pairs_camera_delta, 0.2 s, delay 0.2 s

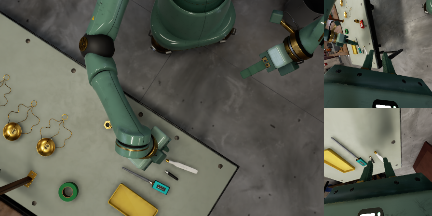R -4 136 840, 30 30 91, 65 -76 3, 30. L 227 -94 740, -58 32 75, 69 -30 66, 26. Camera 942, 1 -6 -100

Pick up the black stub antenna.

R: position x=+16 y=+59 z=+41 rotation rx=-3.0 ry=+2.5 rz=-6.1 | L: position x=-46 y=+57 z=+18 rotation rx=-0.6 ry=+0.1 rz=+7.4
